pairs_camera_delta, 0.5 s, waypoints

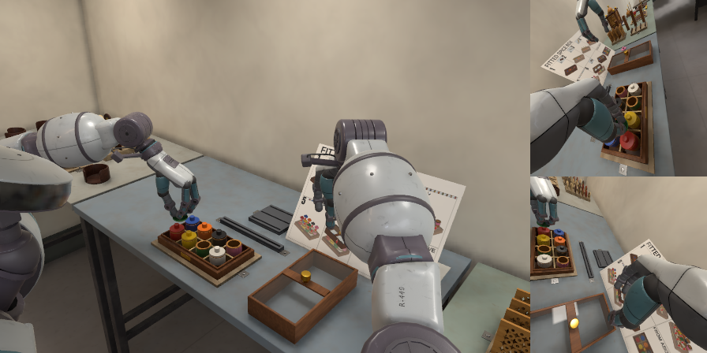R 145 84 983, 0 90 43, -7 -43 90, 52, tips 21 22 154, 34 94 155, 9 94 155. L -240 96 1166, -2 90 44, -98 -10 17, 0, tips 22 -46 153, 30 -64 153, 5 -70 155. Base. Camera 1511, 1 -90 -43

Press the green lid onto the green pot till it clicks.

R: position x=+0 y=+0 z=+0 rotation rx=+0.1 ry=+0.0 rz=+0.0 grip=+1 thumb thumb_x=+0 thumb_y=+0 thumb_z=+0 index index_x=+0 index_y=+0 index_z=+0 middle middle_x=+0 middle_y=+0 middle_z=+0 | L: position x=+69 y=+37 z=-49 rotation rx=-0.2 ry=+0.2 rz=-0.5 grip=-1 thumb thumb_x=-1 thumb_y=-11 thumb_z=-4 index index_x=+0 index_y=+4 index_z=-2 middle middle_x=+1 middle_y=+8 middle_z=-4 | base forward=+0 left=+0 turn_left=+0.0
